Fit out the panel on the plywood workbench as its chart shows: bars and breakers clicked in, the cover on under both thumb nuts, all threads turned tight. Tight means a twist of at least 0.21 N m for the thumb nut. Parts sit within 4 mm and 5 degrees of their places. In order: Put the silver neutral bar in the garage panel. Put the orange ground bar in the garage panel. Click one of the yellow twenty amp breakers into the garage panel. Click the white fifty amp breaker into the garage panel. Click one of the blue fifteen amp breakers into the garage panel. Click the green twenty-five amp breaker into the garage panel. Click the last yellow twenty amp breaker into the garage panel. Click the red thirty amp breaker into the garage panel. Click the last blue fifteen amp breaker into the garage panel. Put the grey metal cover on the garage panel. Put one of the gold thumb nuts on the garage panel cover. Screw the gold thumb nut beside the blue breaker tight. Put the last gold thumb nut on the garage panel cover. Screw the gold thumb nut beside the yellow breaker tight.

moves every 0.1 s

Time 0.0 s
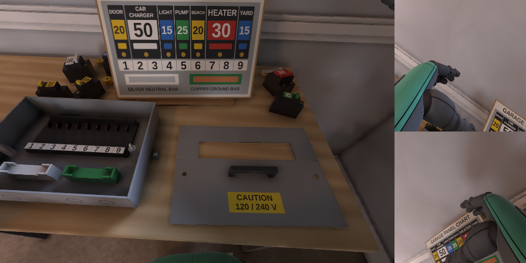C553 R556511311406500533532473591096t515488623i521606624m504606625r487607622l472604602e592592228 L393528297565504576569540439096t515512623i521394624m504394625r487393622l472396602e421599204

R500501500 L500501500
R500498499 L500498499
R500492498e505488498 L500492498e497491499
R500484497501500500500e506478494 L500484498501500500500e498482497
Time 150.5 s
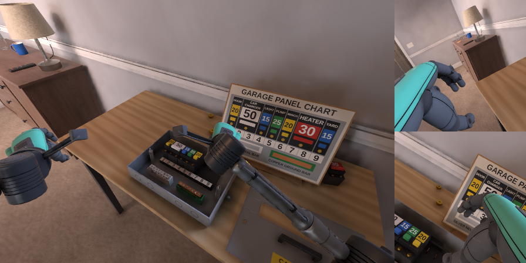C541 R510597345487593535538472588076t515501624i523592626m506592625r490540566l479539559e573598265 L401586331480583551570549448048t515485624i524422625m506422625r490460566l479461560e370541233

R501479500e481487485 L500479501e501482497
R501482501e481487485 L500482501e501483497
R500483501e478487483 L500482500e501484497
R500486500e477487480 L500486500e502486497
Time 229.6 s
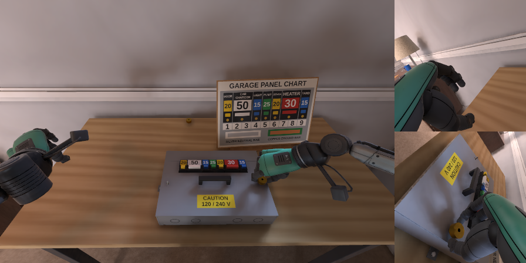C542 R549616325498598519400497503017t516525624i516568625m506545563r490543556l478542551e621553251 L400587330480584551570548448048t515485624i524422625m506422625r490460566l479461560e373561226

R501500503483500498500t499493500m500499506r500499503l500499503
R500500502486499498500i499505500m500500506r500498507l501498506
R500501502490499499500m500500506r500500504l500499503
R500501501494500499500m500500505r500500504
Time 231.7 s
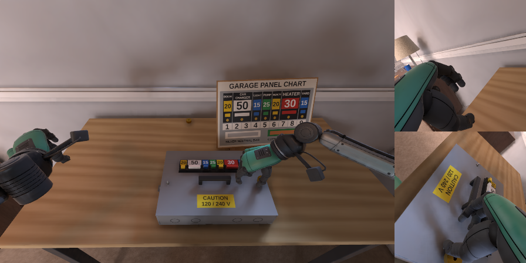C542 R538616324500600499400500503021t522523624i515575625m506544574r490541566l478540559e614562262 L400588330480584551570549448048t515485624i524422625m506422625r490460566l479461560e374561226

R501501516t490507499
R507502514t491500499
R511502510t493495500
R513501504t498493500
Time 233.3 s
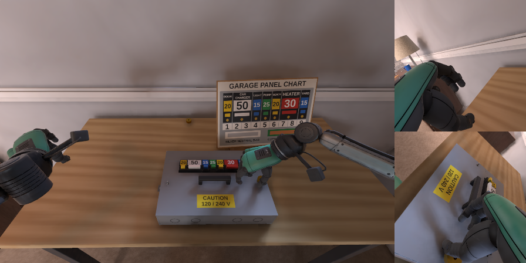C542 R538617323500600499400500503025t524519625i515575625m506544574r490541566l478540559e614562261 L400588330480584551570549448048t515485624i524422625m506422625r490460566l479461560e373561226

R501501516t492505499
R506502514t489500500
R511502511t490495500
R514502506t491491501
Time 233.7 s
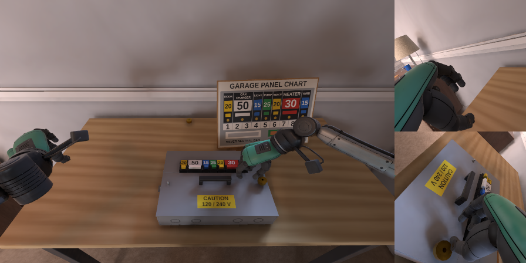C542 R540616328500600500400500502016t514529623i515575625m506544574r490541566l478540559e612563263 L401588330480584551570548448048t515485624i524422625m506422625r490460566l479461560e374561226

R515502500t495489501
R512502493t498488501
R508502489t502490501
R503501487t504494501
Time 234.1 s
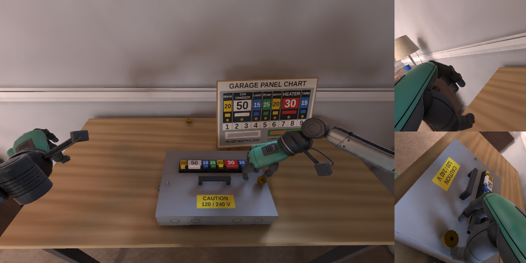C542 R544617326500600500400500502029t508516624i515575625m506544574r490541566l478540559e614561260 L400588330480584551570548448048t515485624i524422625m506422625r490460566l479461560e373561225

R499501486t506496501
R494501487t508500501
R489501490t508503501
R486501495t507507500
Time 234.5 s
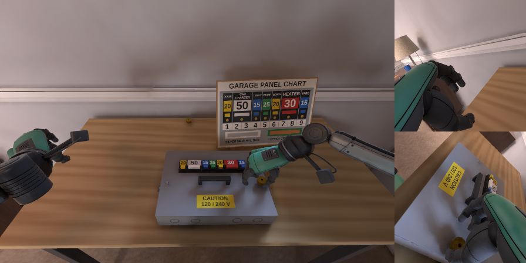C542 R542617322500600500400500502036t515508625i515575625m506544574r490541566l478540559e616560258 L400588330480584551570549448048t515485624i524422625m506422625r490460566l479461560e373561226

R485501500t505510500
R487501506t502513499
R490501511t498514499
R494501514t495511499
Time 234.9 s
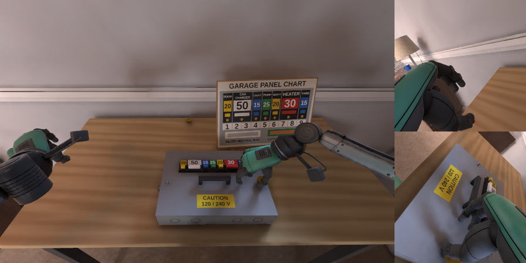C542 R538617324500600499400500503025t525519624i515575625m506544574r490541566l478540559e614563261 L400588330480584551570549448048t515485624i524422625m506422625r490460566l479461560e373561226

R500500516t492509499
R506501515t490502500
R511502512t490497501
R513502506t491492501
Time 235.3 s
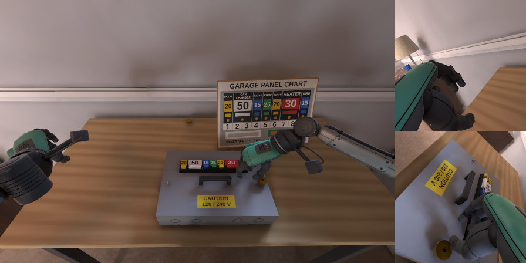C542 R540616328500600500400500502015t514529623i515575625m506544574r490541566l478540559e612564263 L401588330480584551570548448048t515485624i524422625m506422625r490460566l479461560e374561225

R514502500t494489501
R513502494t497488501
R509502489t501488501
R504502486t504490501
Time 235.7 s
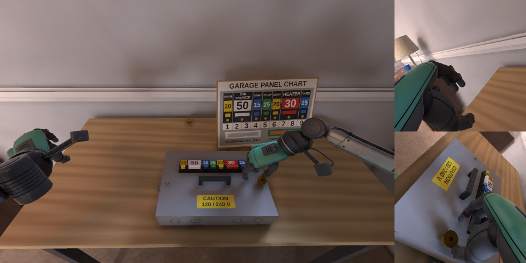C542 R544617326500600500400500502027t507517623i515575625m506544574r490541566l478540559e614562260 L400588330480584551570548448048t515485624i524422625m506422625r490460566l479461560e373561225

R499501485t507494501
R494501487t509498501
R489501490t509503501
R486501495t508506501
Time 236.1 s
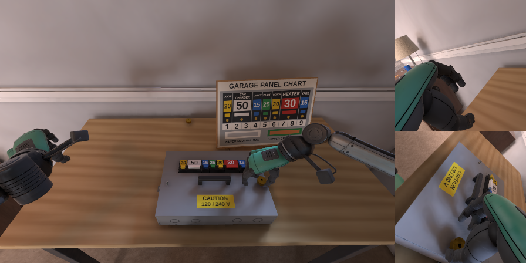C542 R542617322500600500400500502036t515508625i515575625m506544574r490541566l478540559e616560258 L400588330480584551570549448048t515485624i524422625m506422625r490460566l479461560e373561226

R485501501t505510500
R487501507t502512500
R490501511t498513499e493503511
R495500514t494512499
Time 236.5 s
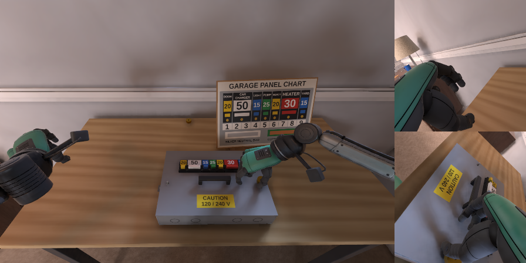C542 R538617324500600499400500503025t525519624i515575625m506544574r490541566l478540559e614563261 L400588330480584551570549448048t515485624i524422625m506422625r490460566l479461560e373561226

R500500517
R506502515t490502500
R511502511t489496500
R511502507t490493501
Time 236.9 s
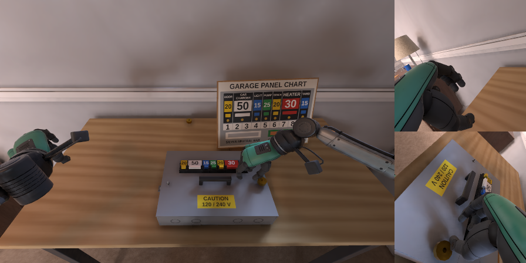C542 R539617328500600500400500502014t516530623i515575625m506544574r490541566l478540559e612563263 L401588330480584551570548448048t515485624i524422625m506422625r490460566l479461560e374561226

R508502504t493489501
Rt497488501
Rt500491501
Rt504497501
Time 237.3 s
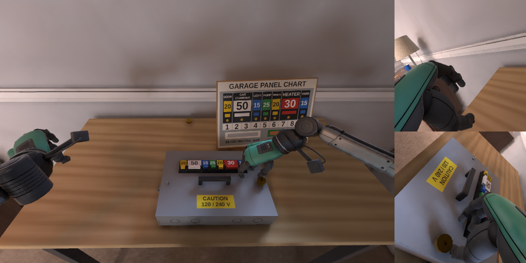C542 R541617329500600500400500502027t510518624i515575625m506544574r490541566l478540559e612563263 L400588330480584551570549448048t515485624i524422625m506422625r490460566l479461560e373561226

Rt505500500
Rt505502500
hold
R499501499t504502500
Rt505502500
hold
Rt506503500
R499500499
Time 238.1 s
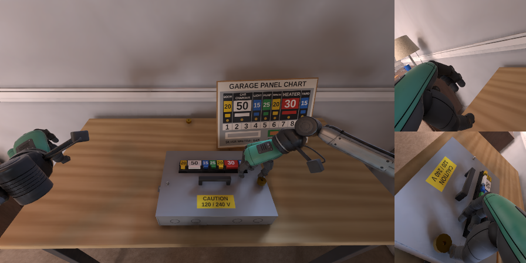C542 R541617329500600500400500502027t513517624i515575625m506544574r490541566l478540559e612563263 L400588330480584551570548448048t515485624i524422625m506422625r490460566l479461560e373561225

Rt506503500
R504501496
R508501494t506504500
R509501489
R506501486t508501500
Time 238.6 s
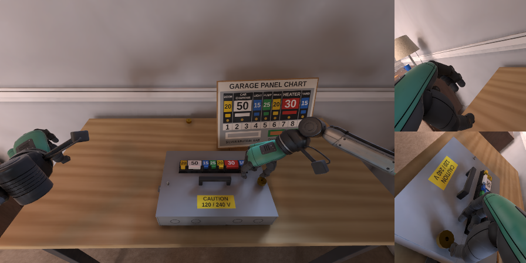C542 R543617328500600500400500502024t512520624i515575625m506544574r490541566l478540559e614562261 L400588330480584551570548448048t515485624i524422625m506422625r490460566l479461560e374561225

R501501483
R495501483t511503500
R490501486t511506500
R486501491t507510500
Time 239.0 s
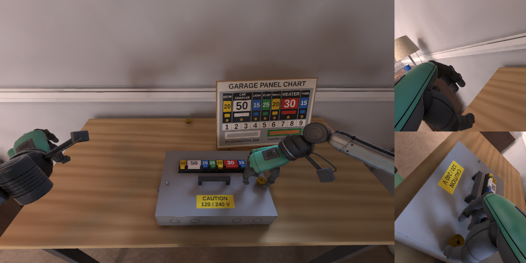C542 R543617323500600500400500502031t520513625i515575625m506544574r490541566l478540559e615560259 L400588330480584551570549448048t515485624i524422625m506422625r490460566l479461560e373561226

R485501498t502510499
R487501504t498507499
R491501509t495502500
R495501512t494499500
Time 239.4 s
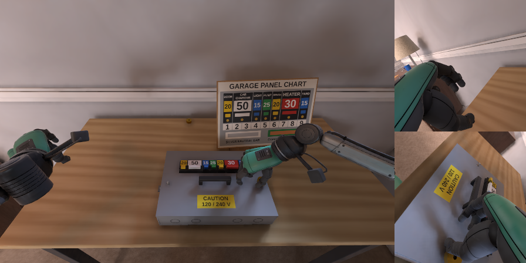C542 R538617323500600500400500502021t522524624i515575625m506544574r490541566l478540559e614563261 L400588330480584551570548448048t515485624i524422625m506422625r490460566l479461560e374561226

R499501513t493497500
R504501514t492495500
R510502511t492493501
R513502508t493491501
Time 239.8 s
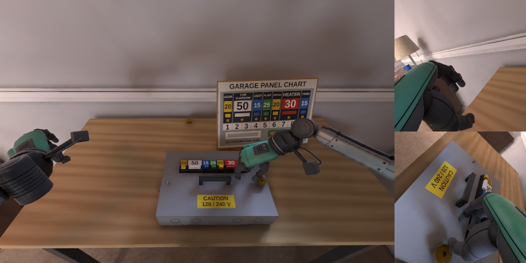C542 R538617328500600500400500502018t516526623i515575625m506544574r490541566l478540559e612564264 L401588330480584551570548448048t515485624i524422625m506422625r490460566l479461560e374561226

R515503502t495490501
R514503496t498489501
R511502491t501491501
R507501487t503494500
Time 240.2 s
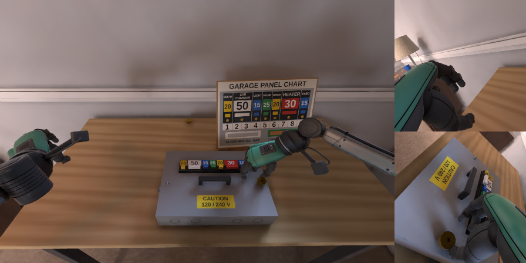C542 R543617327500600500400500502029t509515624i515575625m506544574r490541566l478540559e613562261 L400588330480584551570548448048t515485624i524422625m506422625r490460566l479461560e373561226

R501501486t505498500
R497501486t507501500
R492501489t507505500
R488501493t506507500
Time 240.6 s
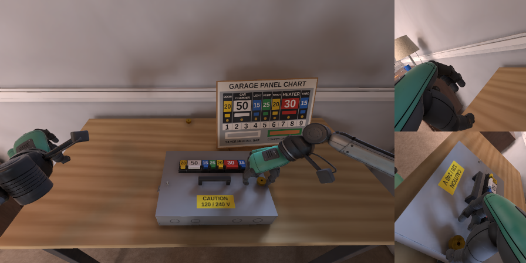C542 R543617323500600500400500502035t512509624i515575625m506544574r490541566l478540559e616561258 L400588330480584551570549448048t515485624i524422625m506422625r490460566l479461560e373561226

R485501498t505510500
R484500503t505514500
R486500507t504520500
R488500511t502525499
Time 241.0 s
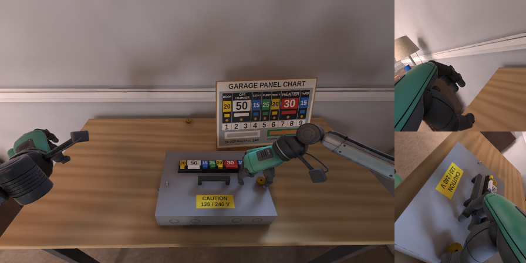C542 R539617323501600500400501502045t519499624i515575625m506544574r490541566l478540559e613563261 L400588330480584551570549448048t515485624i524422625m506422625r490460566l479461560e373561226

R492500513t499531499
R496500514t495535498
R500500513t494538497
R502500511t490540496
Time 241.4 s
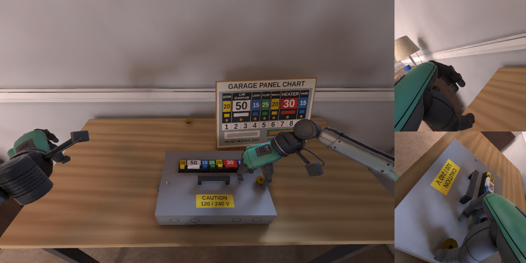C542 R540618327501600499400501503041t530503624i515575625m506544574r490541566l478540559e612564263 L400587330480584551570549448048t515485624i524422625m506422625r490460566l479461560e373561226

R504500508t486540494
R505500504t485539493
R503500499t482537492
R499500495t482533492
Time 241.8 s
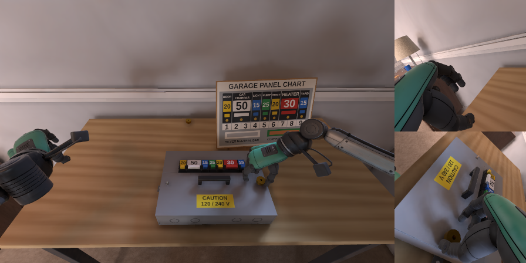C542 R544618326501600499400501503026t528518624i515575625m506544574r490541566l478540559e614562261 L400588330480584551570549448048t515485624i524422625m506422625r490460566l479461560e373561226

R495500493t481530491
R490499493t482528491
R485499495t485527491
R481499497t488526491
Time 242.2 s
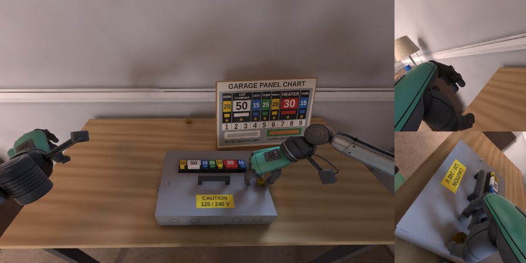C542 R544618322501600499400501503024t513520624i515575625m506544574r490541566l478540559e615560258 L400587330480584551570549448048t515485624i524422625m506422625r490460566l479461560e373561226

R478500502
R477500506t494530491e493506512
R479499512t495535491
R481499516t496540491
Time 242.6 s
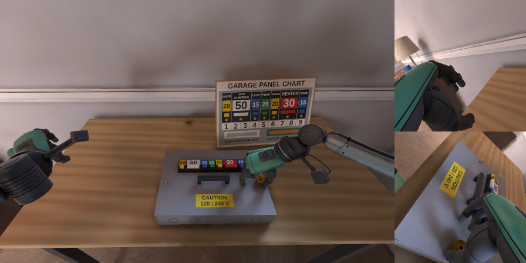C542 R540617322502600499400502504037t513507624i515575625m506544574r490541566l478540559e614561261 L400587330480584551570549448048t515485624i524422625m506422625r490460566l479461560e372561226

R485499518
R490500519t491545490
R495500518t487547489
R498500516t484547488
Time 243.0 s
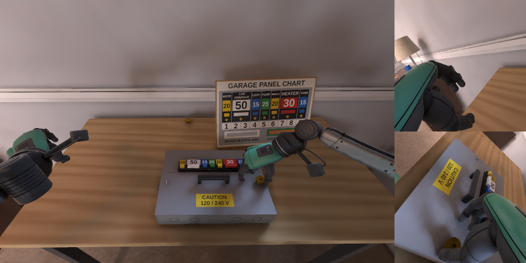C542 R541617326502600498400502504038t523506625i515575625m506544574r490541566l478540559e612563263 L400587330480584551570549448048t515485624i524422625m506422625r490460566l479461560e372561227

R496499514t482546487
Rt482545487i500500501
Rt492539488
Rt504491504
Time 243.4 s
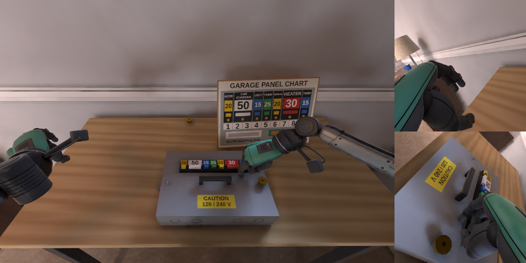C542 R541617328500600499400500503000t505550613i515576626m506544574r490541566l478540559e612563262 L401588330480584550570548448048t515485624i524422625m506422625r490460566l479461560e374560225

Rt507473511
Rt509472510
Rt507483504
R502502500
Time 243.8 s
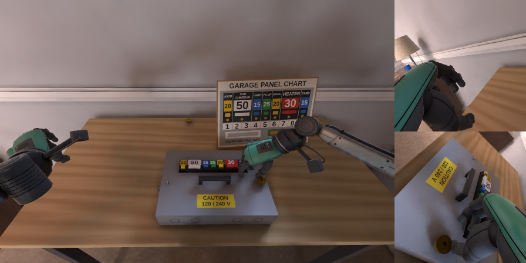C542 R541617329500600500400500502021t512524624i515575626m506544574r490541566l478540559e612563263 L400587330480584551570549448048t515485624i524422625m506422625r490460566l479461560e373560226

R503502498t503493501
Rt503493501
Rt504493501
Rt505494501
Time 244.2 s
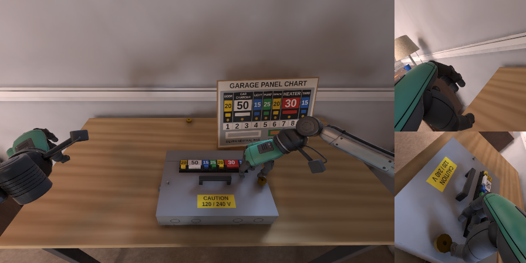C542 R541617328500600500400500502024t512520624i515575626m506544574r490541566l478540559e613563263 L400587330480584551570548448048t515485624i524422625m506422625r490460566l479461560e374560225

R502502498
Rt506495500
Rt507496500
R502502498t507496500
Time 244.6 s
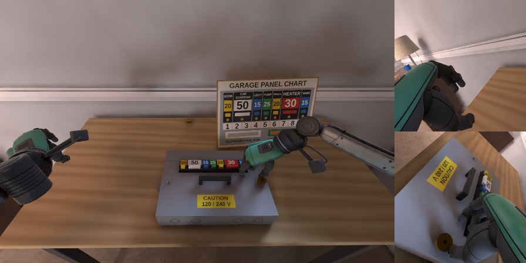C542 R542617328500600500400500502027t513517624i515575626m506544574r490541566l478540559e613563262 L400587330480584551570548448048t515485624i524422625m506422625r490460566l479461560e374560225

R506501496t507497500
R509501493t507498500
R509501489t507499500
R506502486t507501501
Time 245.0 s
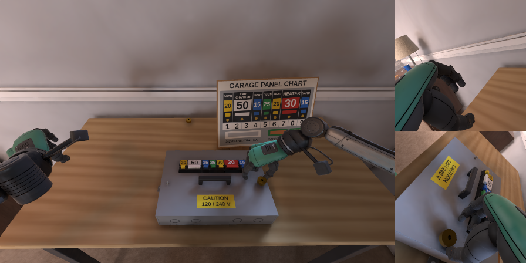C542 R544617327500600500400500502031t515513624i515575626m506544574r490541566l478540559e614562260 L400587330480584551570548448048t515485624i524422625m506422625r490460566l479461560e373560225

R501502485t506503501
R496501486t503505500
R492501490t500504500
R490501494t497503500
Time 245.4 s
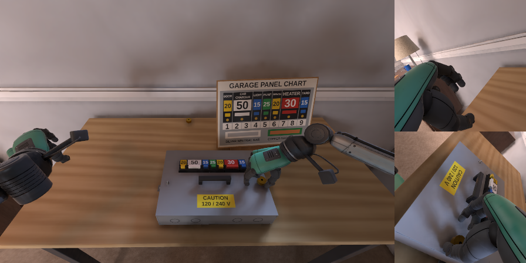C542 R543617322500600500400500502028t521517625i515575626m506544574r490541566l478540559e616560258 L400587330480584551570549448048t515485624i524422625m506422625r490460566l479461560e373560226

R488501499t495502500
R488501504t494502499
R490501509t494503499
R494501513t493502499
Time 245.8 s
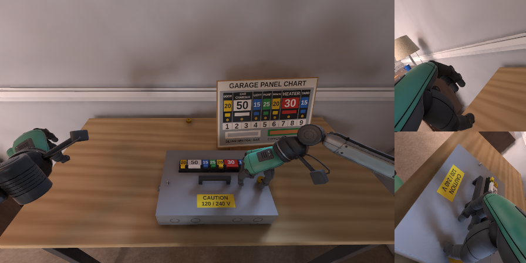C542 R539617322500600499400500503029t521515625i515575626m506544574r490541566l478540559e614562260 L400587330480584551570549448048t515485624i524422625m506422625r490460566l479461560e373560226

R499501516t490504499
R503501518t486506499
R508501517t485505500
R511501516t481503500
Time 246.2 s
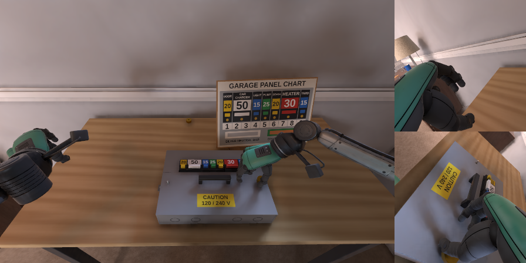C542 R539617326500600498400500503024t531520624i515575626m506544574r490541566l478540559e613564263 L400587330480584551570549448048t515485624i524422625m506422625r490460566l479461560e374561227

R511501514t477501500
Rt473497500
Rt470494500
Rt468491500
Rt467490500
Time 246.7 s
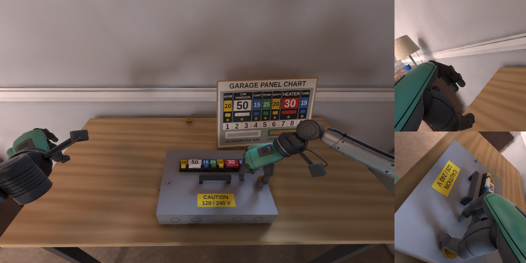C542 R541617326500600498400500504019t533526623i515575626m506544574r490541566l478540559e613563263 L401587330480584551570549448048t515485624i524422625m506422625r490460566l479461560e374561227

R499501504t466488499
R490500489t466487499
R485500489t466488498
R485500505t469494495
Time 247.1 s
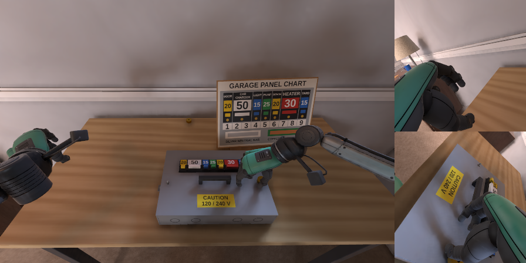C542 R537617321500600499400500504031t515513625i515575626m506544574r490541566l478540559e614562260 L400587330480584551570549448048t515485624i524422625m506422625r490460566l479461560e373560226

R491499523
R502499532t476503495
R514502530t485500497
R521503519t514503503
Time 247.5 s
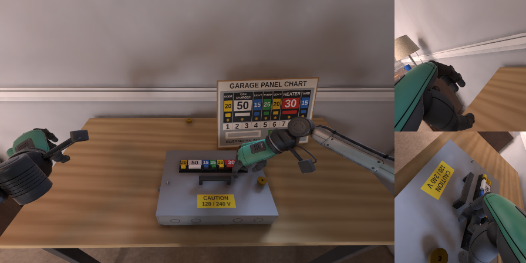C542 R537617329500600499400500503030t492514620i515575626m506544574r490541566l478540559e610566265 L401588330480584551570548448048t515485624i524422625m506422625r490460566l479461560e374560225

R525501507t520504504e506490497
R527500496t518504503
R523501486t509502501
R517503478
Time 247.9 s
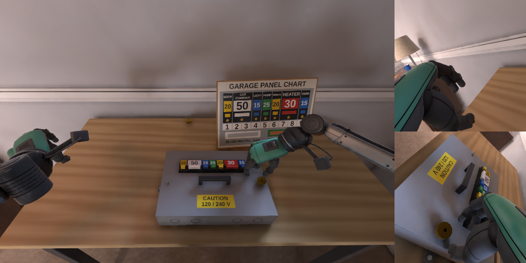C542 R546617331500600500400500502027t512518624i515575626m506544574r490541566l478540559e614562262 L400588330480584551570549448048t515485624i524422625m506422625r490460566l479461560e373561226

R510503480
R504502489
hold
hold
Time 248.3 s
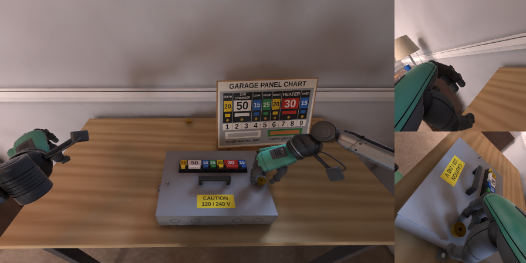C542 R549617324500600500400500502026t514518624i515575626m506544574r490541566l478540559e617559257 L400588330480584551570548448048t515485624i524422625m506422625r490460566l479461560e373561226

hold
hold
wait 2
R498501501
hold
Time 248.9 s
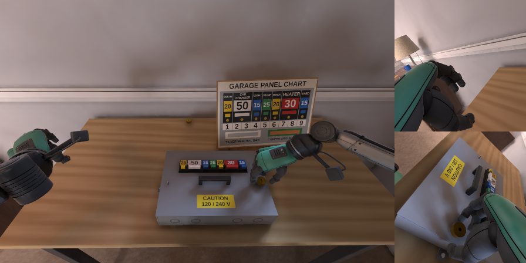C542 R549618325500600500400500502026t514518624i515575626m506544574r490541566l478540559e617559257 L400588330480584551570549448048t515485624i524422625m506422625r490460566l479461560e373561226

R498501501
hold
hold
hold
Rt500503500i500494499
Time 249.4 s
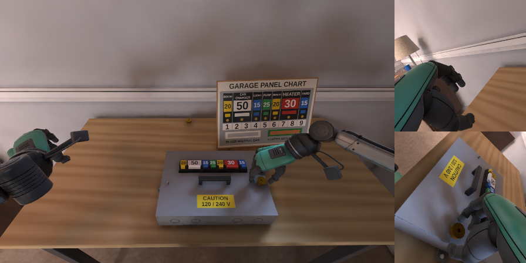C542 R548618325500600500400500502026t514518624i515575626m506544574r490541566l478540559e616559258 L400588330480584551570548448048t515485624i524422625m506422625r490460566l479461560e373561226

Rt500504500i500493499
Rt500504500i500494500
Rt500504500i500496500
Rt500504500i500496500
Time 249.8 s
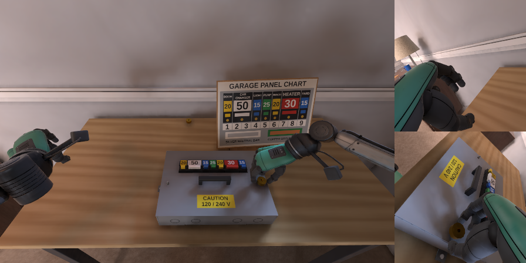C542 R548617325500600500400500502018t515523624i515568625m506544574r490541566l478540559e616559258 L400588330480584551570548448048t515485624i524422625m506422625r490460566l479461560e373561226

Rt500504500i500495500
Rt500504500i499500500
Rt500504500i500501500
Rt500504500
Ri501495499
